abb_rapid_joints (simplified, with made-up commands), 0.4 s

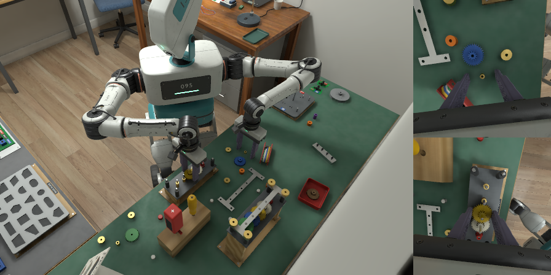R joints 103 21 -91 96 103 -93 -47, 437 -51 73, 0 0 -100, -85 -52 0, 49. L joints 113 57 -110 130 -81 82 13, 343 215 14, 0 0 -100, -84 -54 0, 64. Torso joints 221. Base. Camera 1070 -160 1029, -63 17 -76, 24 97 2
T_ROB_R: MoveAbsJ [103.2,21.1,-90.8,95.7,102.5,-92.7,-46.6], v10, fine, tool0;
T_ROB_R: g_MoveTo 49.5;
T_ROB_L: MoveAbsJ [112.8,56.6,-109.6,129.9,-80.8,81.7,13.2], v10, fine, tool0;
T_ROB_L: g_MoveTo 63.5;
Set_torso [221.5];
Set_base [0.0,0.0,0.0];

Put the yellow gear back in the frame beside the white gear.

T_ROB_R: MoveAbsJ [103.0,21.2,-90.8,95.4,102.7,-92.7,-46.9], v10, fine, tool0;
T_ROB_R: g_MoveTo 64.5;
T_ROB_L: MoveAbsJ [112.8,56.5,-109.5,130.0,-80.8,81.7,13.4], v10, fine, tool0;
T_ROB_L: g_MoveTo 24.2;
